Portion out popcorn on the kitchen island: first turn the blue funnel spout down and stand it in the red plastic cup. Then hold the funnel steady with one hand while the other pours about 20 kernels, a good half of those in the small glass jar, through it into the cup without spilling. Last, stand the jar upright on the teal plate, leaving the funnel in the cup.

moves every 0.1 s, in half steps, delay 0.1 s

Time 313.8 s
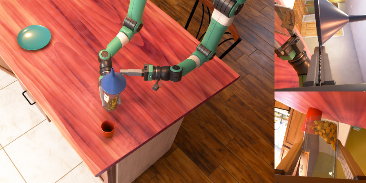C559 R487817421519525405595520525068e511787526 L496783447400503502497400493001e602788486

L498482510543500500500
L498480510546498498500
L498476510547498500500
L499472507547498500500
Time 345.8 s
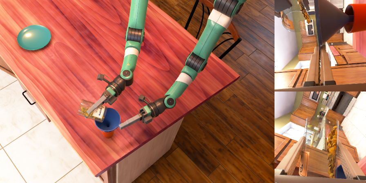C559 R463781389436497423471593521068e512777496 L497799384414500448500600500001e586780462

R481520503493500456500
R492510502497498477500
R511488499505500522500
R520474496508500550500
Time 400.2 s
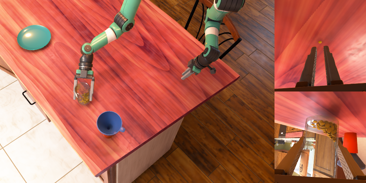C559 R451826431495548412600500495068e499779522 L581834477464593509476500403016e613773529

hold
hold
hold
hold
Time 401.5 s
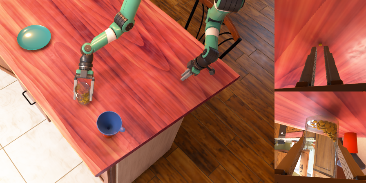C559 R451826431495548412600500495068e499779522 L581837477465593509476500403016e615772529

L500508500
hold
hold
hold
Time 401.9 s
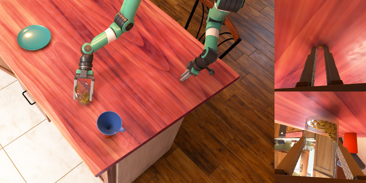C559 R451826431495548412600500495068e499779522 L581838477466594508476500403016e616772529

hold
hold
L499502498
L501502497500500500497
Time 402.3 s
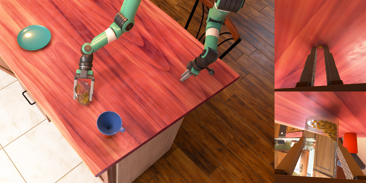C559 R451826431495548412600500495068e499779522 L581838477466594508476500403016e616772529

hold
hold
L499502498500500500497
hold
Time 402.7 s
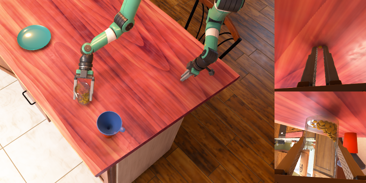C559 R450826431495548412600500495068e499779522 L581838477465593509476500403011e616773529

L499502498500500500497
hold
L500502500500500500503
hold
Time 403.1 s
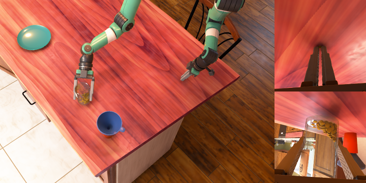C559 R451826431495548412600500495068e499779522 L581838476465593509476500403005e616773529

hold
hold
hold
hold
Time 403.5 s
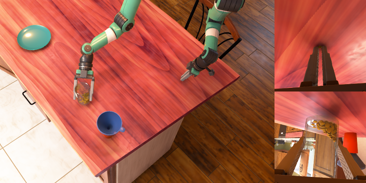C559 R451826431495548412600500495068e499779522 L581838476465593508476500403007e615773529

hold
hold
hold
hold
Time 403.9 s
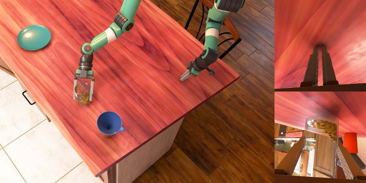C559 R451826431495548412600500495068e499779522 L581838476465593508476500403007e615773529

hold
R511498503 L499498498
R523496506 L495496496
R551492511 L486486487498500501500
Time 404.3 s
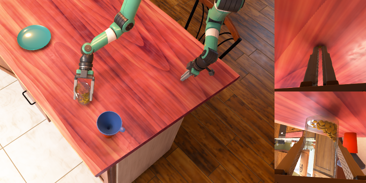C559 R451825431495548413600500495068e499779522 L580838476465593509476500403007e615773529

R574490515499500503500 L475478475
R598490523 L460466460497498504500
R612490527499500503500 L445460452499498507500
R619490532501500502500 L431452451498498510500
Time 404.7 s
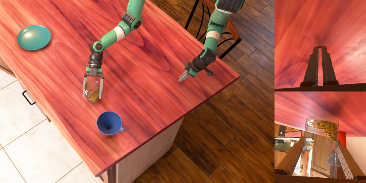C559 R464824434494548413600502494068e509782528 L576834472465593507476499403007e619775524

R621492535 L422446455498500510500
R621494540502498499500 L417442467500500509500
R620496543 L414440475501500511500
R618498546 L413438485502502512500
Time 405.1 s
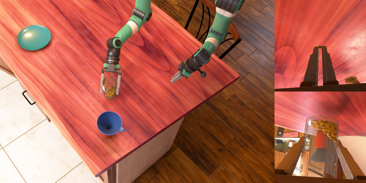C559 R486823441493549413600502494068e522783542 L562825464460591507477497403007e619780511

R616500552500496500500 L413436494504502512500
R616504556499492498500 L414436505504502512500
R612508558499490498500 L416436513506502511500
R603510554498488496500 L419438518506502511500
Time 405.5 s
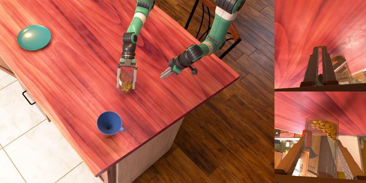C559 R506823450496550413600502496068e527780558 L547814463454589509476497403007e614783498

R592510546496486497500 L419442518506504511500
R570510533495488496500 L421456513505502509500
R551510523498490496500 L424470506503502510500
R526506511 L434488499
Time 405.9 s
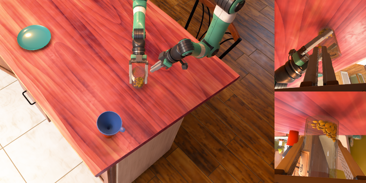C559 R520824457502548412600501503068e519776570 L535805466450586512475498403007e605784489

R514502504 L443504494501502506500
L456518494
L469526496
L483524498
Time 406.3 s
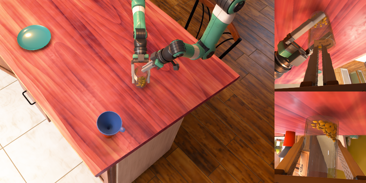C559 R523825459504548412600500505068e516776571 L524804466447584513474498403007e599783485

L490518498
hold
L497504499
hold
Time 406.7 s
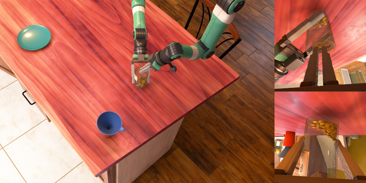C559 R523825459504548412600500505068e516776570 L522808465447584513474498403007e599783485

hold
hold
hold
hold
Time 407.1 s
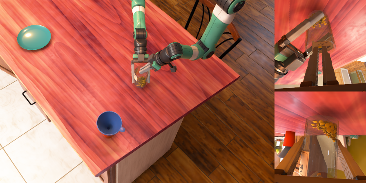C559 R523825459504548412600500505068e516776570 L521808465447584513474498403007e599783485

hold
hold
hold
hold
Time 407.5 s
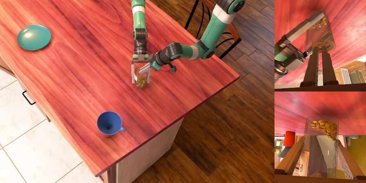C559 R523825459504548412600500505068e516776570 L522808465447584513474498403007e599783485

hold
hold
hold
hold
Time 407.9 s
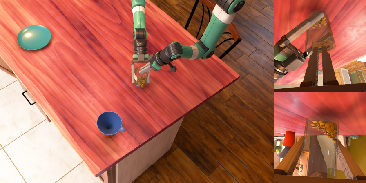C559 R523825459504548412600500505068e516776570 L522808465447584513474498403007e599783485

hold
hold
hold
hold
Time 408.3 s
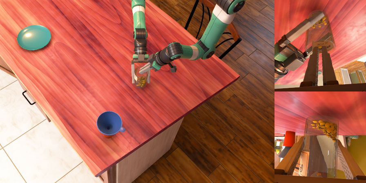C559 R523825459504548412600500505068e516776570 L522808465447584513474498403007e599783485

hold
hold
hold
hold
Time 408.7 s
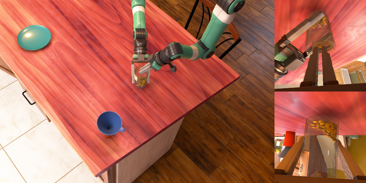C559 R523825459504548412600500505068e516776570 L522808465447584513474498403007e599783485

hold
hold
hold
hold
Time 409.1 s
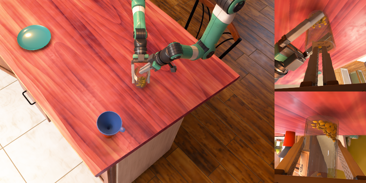C559 R523825459504548412600500505068e516776570 L522808465447584513474498403007e599783485

hold
hold
hold
hold
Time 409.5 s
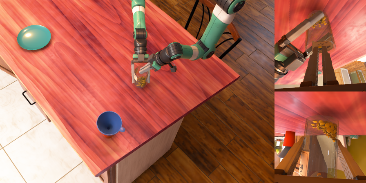C559 R523825459504548412600500505068e516776570 L522808465447584513474498403007e599783485

hold
hold
hold
hold
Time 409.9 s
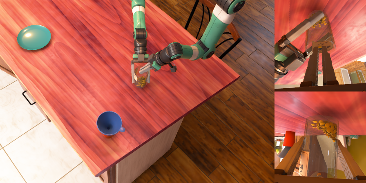C559 R523825459504548412600500505068e516776570 L522808465447584513474498403007e599783485

hold
hold
hold
hold
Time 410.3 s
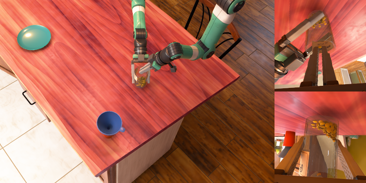C559 R523825459504548412600500505068e516776570 L522808465447584513474498403007e599783485

L500500500500500500509
hold
hold
hold
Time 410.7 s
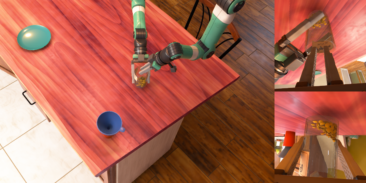C559 R523825459504548412600500505068e516776570 L522808465447584513474498403016e599783485

hold
L502496499
L504490500
L513480495
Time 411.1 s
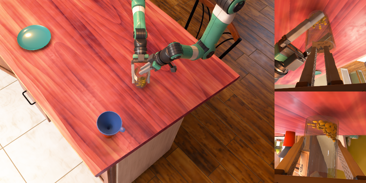C559 R523825459504548412600500505068e516776570 L522808465447584513474498403016e599783485

L521474489500498500540
R495500503 L537474476500496500540
R487500505 L549478465500492500540
R469500510500502500500 L560486452502484499540
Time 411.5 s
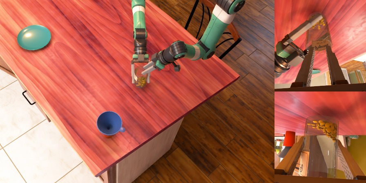C559 R523825459505548412600500505068e517776571 L526803463447584512476498403033e599783485

R450498513500506500500 L566496442502478499540
R424494515499514503500 L565502438500474500500
R405492517500524504500 L559506441500472500500
R384492521501532506500 L545504453499476498500
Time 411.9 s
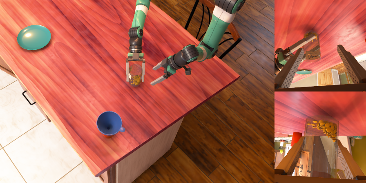C559 R514825461500548412600500500068e526775571 L537803453445583506488499401080e603783486

R373494525501540506500 L531502465499482498500
R365492531501544506500 L517502482
R364492534501546506500 L509502491
R362490539503546505500
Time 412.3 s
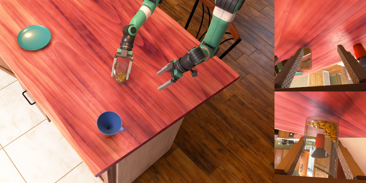C559 R492824465479548415597503477068e538775566 L543803447445584500498499400080e605784488

R362490542502544504500
R363492548500544504500
R364492552500542504500
R368494554500540504500
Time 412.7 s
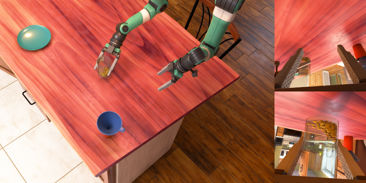C559 R468822472456548424588505453068e543777555 L543803447445584500498499400080e605784488

R369492556499538503500
R371494560497536504500
R373492563497534504500
R375494567499532503500
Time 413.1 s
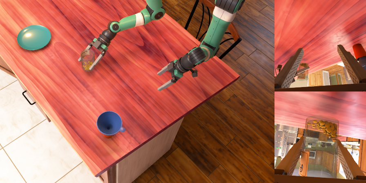C559 R446821482440545435576506435068e540780546 L543803447445584500498499400080e605784488

R377494568498532501500
R378496569498530501500
R381496570498528501500
R383494574498526501500
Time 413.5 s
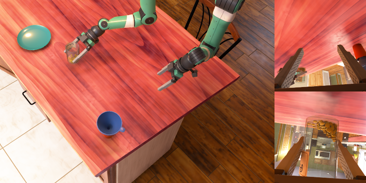C559 R427820492430544444564506423068e530783539 L543803447445584500498499400080e605784488

R383494574498526501500
R384496575497526499500
R386496575497524499500
R387496576498524496500
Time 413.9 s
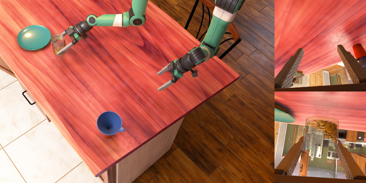C559 R407819505422543455552505415068e515784537 L543803447445584500498499400080e605784488

R387496578498524496500
R387496578498524496500
R387498578497522495500
R395498572499520494500
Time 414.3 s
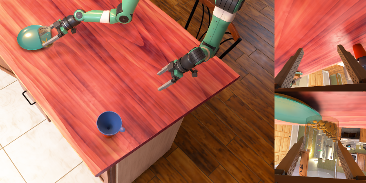C559 R387819519417543465540502408068e499781538 L543803447445584500498499400080e605784488

R405498564500520491500
R427500550501516493500
R448500534501512493500
R471500518
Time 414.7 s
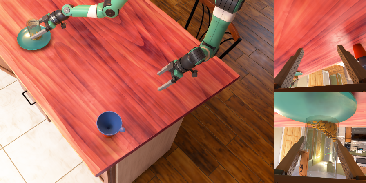C559 R370819532415546475528500404068e482774541 L543803447445584500498499400080e605784488

hold
R496500500
hold
hold
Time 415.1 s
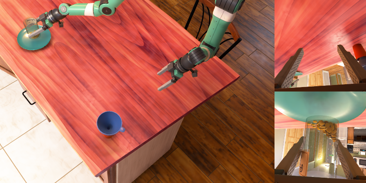C559 R367819533415548477526500404068e478771542 L543803447445584500498499400080e605784488

R498504501
R497510504500502500500
R496520509500504500500
R495528512500504500500
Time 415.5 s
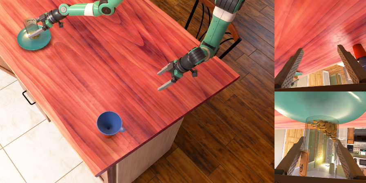C559 R367820533415548477526500403068e477771542 L543803447446584500498499400080e605784488

R496532514500504500500
R496532514500504500500
R497528511
R497522506
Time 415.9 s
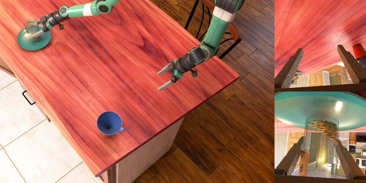C559 R366825536414547479523500403068e474769542 L543803447445584500498499400080e605784488

R497514504
R498508501
R500504500
R502504499500500500512
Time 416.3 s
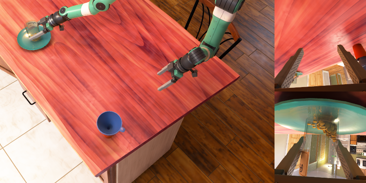C559 R366828536414548480523500403068e470766543 L543803447445584500498499400080e605784488

hold
hold
hold
hold
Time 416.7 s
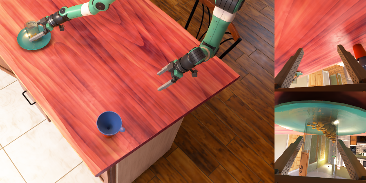C559 R366828536415548480523500403080e470766543 L543803447446584500498499400080e605784488

hold
R500498500
R504496500
R513492502
R525484505
